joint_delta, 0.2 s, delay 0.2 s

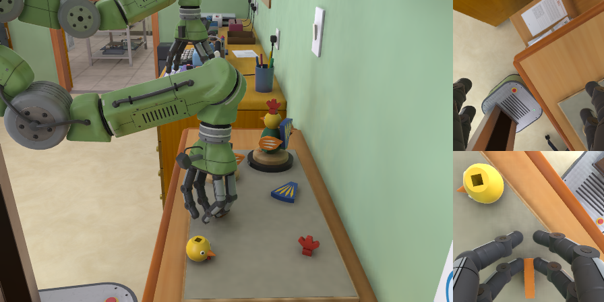R joints -2 -14 40 78 117 143 -9, 419 -215 43, -12 -12 -99, -67 74 0, 10, tips 18 -13 147, 18 13 147, -18 12 147, -18 -12 147. L joints 15 -32 93 51 120 148 -117, 442 293 194, 0 0 -100, 74 -67 0, 126, tips 18 74 147, 18 -74 147, -18 -74 147, -18 74 147. Torso joints 728. Base. Camera 341 -873 492, 16 89 -43, 99 -17 1

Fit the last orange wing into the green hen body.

R489480552491474539425499t500500500i500500500m500490496r500510496 B500500500
